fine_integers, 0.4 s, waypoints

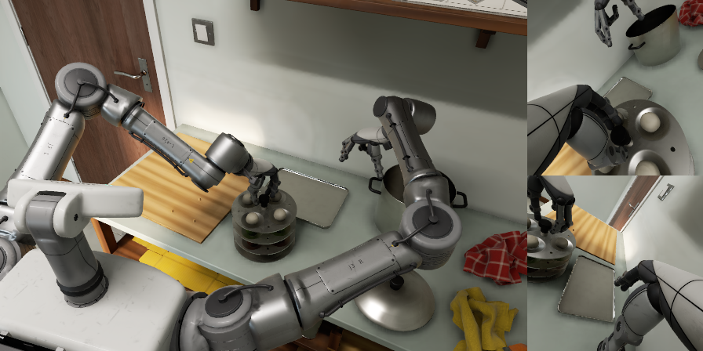R 703 -408 1047, 0 0 -100, 52 85 0, 104, tips 9 -10 133, 25 113 135, 7 113 135, -11 44 71. L 563 -158 993, -1 0 -100, -88 47 1, 37, tips 14 -24 134, 25 -77 136, 7 -77 136, -11 -43 71. Base. Camera -237 -385 1768, 74 21 -64, 27 -96 -1
70343,-40792,104721,8517,30230,-67,10370,874,-1012,13299,2516,11281,13473,671,11272,13519,-1077,4351,7128,56333,-15805,99309,16146,-26813,-57,3658,1427,-2439,13408,2504,-7748,13563,677,-7687,13572,-1061,-4335,7094,0,0,0

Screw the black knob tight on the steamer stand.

70208,-40971,104769,8517,30220,-33,10370,855,-955,13313,2522,11276,13479,708,11225,13522,-1079,4358,7079,56249,-16016,99326,26329,-17120,-9,3697,1381,-2373,13409,2504,-7825,13486,679,-7679,13575,-1062,-4336,7081,-2,-1,-1
